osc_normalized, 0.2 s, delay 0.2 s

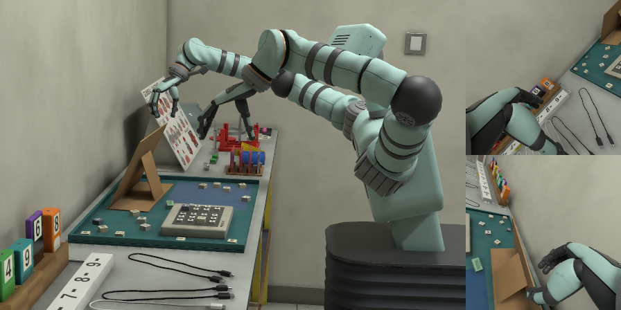R 677 -300 242, -6 15 -99, 83 56 3, 35, tips 13 15 105, 18 63 105, 4 62 105. L 439 349 317, 0 0 -100, -100 0 0, 81, tips 13 10 103, 18 -89 104, 3 -90 105. Base. Camera 303 1880 616, 8 -97 -22, -100 -9 3

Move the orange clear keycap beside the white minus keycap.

[0.103, -0.274, -0.194, 0.026, 0.016, -0.266, 0.14, 0.000, 0.000, 0.000, 0.000, 0.000, 0.000, 0.000, 0.000, 0.000, 0.000, 0.000, 0.000, 0.000, 0.000, 0.000, -1.00, 0.000, 0.000, 0.000, 0.000, 0.000, 0.000, 0.000, 0.000, 0.000, 0.000, 0.000, 0.000]
